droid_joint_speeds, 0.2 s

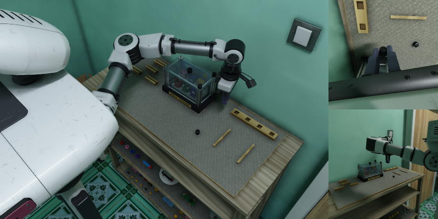R joints -35 101 86 95 -102 -93 14, 753 -127 136, -1 0 -100, -97 -26 1, 17. Torso joints 606. Base. Camera 65 -507 946, 45 48 -75, 70 -72 -4

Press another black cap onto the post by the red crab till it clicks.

[-0.48, 0.20, -0.27, 0.08, -0.23, -0.22, 0.33, 1.00, -0.004, 0.000, 0.000, 0.00]
